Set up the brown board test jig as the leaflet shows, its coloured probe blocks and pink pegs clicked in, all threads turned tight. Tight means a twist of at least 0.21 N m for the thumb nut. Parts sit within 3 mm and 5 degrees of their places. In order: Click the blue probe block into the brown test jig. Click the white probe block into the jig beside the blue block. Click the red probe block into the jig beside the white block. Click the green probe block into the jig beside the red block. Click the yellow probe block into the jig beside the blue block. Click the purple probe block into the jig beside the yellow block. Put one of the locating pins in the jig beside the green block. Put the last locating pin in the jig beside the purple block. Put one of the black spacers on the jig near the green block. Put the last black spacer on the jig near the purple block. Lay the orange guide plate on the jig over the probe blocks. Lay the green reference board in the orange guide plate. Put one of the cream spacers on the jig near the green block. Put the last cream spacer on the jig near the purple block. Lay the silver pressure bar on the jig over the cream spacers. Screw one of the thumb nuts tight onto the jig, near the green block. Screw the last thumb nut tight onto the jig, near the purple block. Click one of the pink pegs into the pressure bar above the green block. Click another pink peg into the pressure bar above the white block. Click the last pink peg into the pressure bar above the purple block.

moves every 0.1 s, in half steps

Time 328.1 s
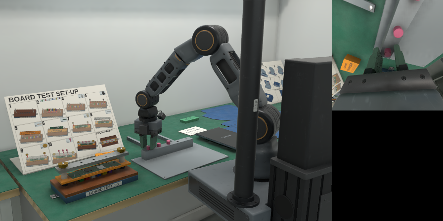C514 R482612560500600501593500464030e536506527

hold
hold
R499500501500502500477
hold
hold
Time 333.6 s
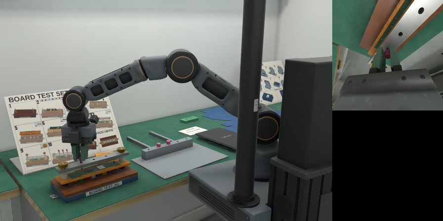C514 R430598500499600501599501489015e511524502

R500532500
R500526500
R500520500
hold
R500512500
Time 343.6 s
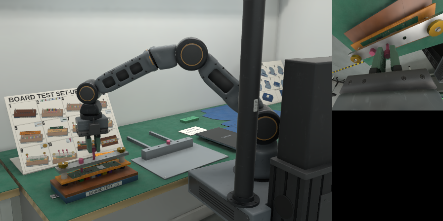C514 R439594507499600500592500540015e519515505

hold
hold
hold
R501510501
R501520501
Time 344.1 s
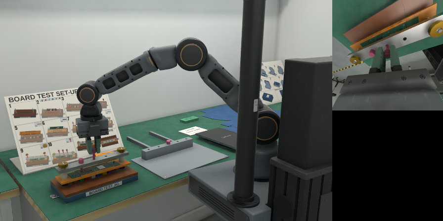C514 R439595507499600500592501540015e518515505

R500526500
R501528499
R501528499501500499500
R501532501
R501530501
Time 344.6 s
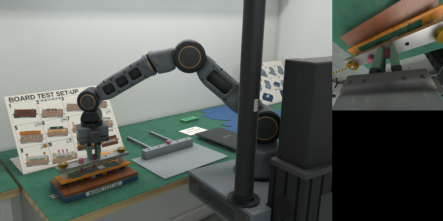C514 R439600507499600501592501540015e517517505

R501522501
hold
hold
R503508500
R503500500
R503496500
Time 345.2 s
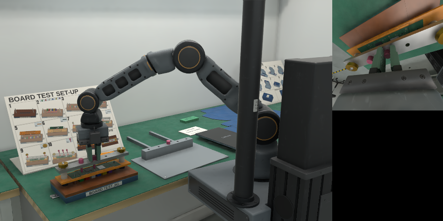C514 R439601507499600501592500540015e517517505

R503494500
hold
hold
hold
R501498501500500500500
hold
hold
hold
R500500500
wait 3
R500498500500500500510
R501496501500500500509
R501492501
hold
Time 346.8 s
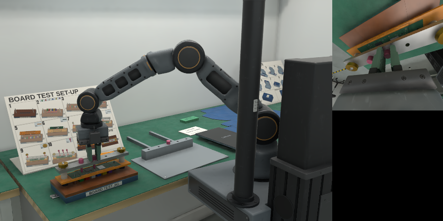C514 R439600507499600501592500540020e517517505

hold
hold
hold
R501500499
hold
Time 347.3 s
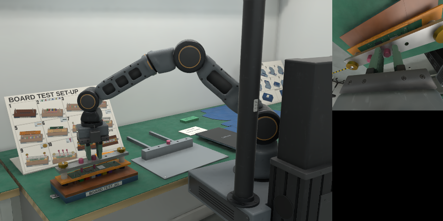C514 R439600507499600501592500540024e517517505

hold
R500498500
R500490500
R503480503
R513470515500498500500
R526464530500494500500
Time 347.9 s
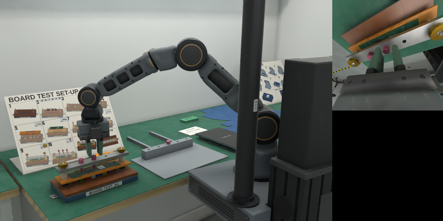C514 R440596508499600501592500540024e519515505

R547470550500488500500
R561482566500484500500
R566494572499484499500
R565498573501484499506
R568502574501484499500
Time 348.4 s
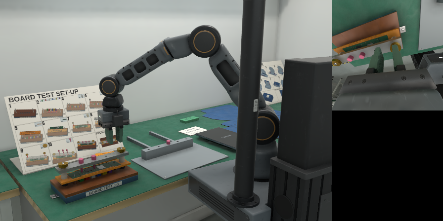C514 R456592526499600501585500552024e531505511

R568504574500484500500
R568506574500484500500
R568508574501484499500
R565508573501484499500
R565510573499484499500
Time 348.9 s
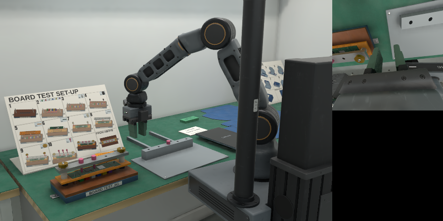C514 R475594546499600501576500565030e542500517

R566512572499486499500
R566514572501484499500
R565518573503484500500
R564522572501484499500
R561528566501486499500
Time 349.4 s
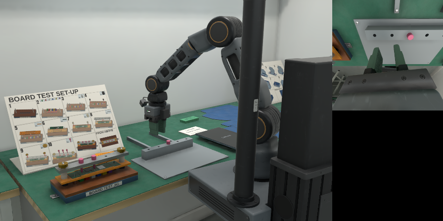C514 R493598566500600500565500576030e548499524

R556534560500488500500
R537536542500492500500
R521536524501494499500
R508526509
R503512503
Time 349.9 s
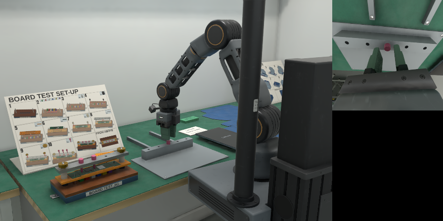C514 R502607576500600501559500581030e547502531

R500504500
hold
hold
hold
R500512500
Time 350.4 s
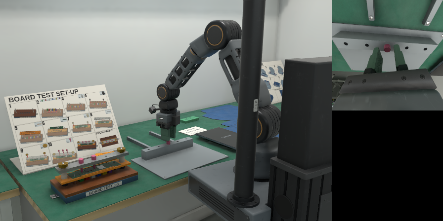C514 R502608576500600501559499580030e547502531

R497524500
R497524500500502500500
R500516500
R501508499
hold
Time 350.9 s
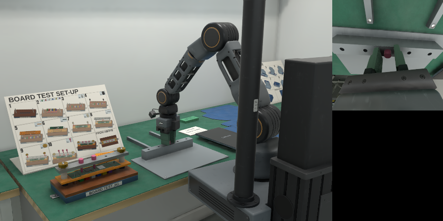C514 R501612575500600501560499580030e545504533

R500500500
R500500500500500500477
hold
hold
hold
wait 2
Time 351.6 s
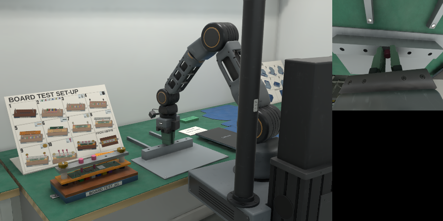C514 R501612575500600501560499580015e545504533

hold
hold
R501494501
R501486501
R500478500
R497470500
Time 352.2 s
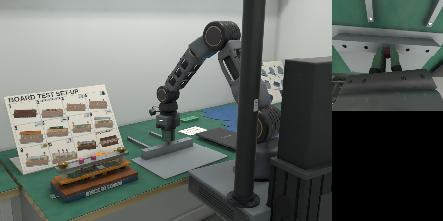C514 R501609576500600501560499580015e546503532

R500464500
R499458499
R491444490500496500500
R479432476500490500500
R463438455500484500500
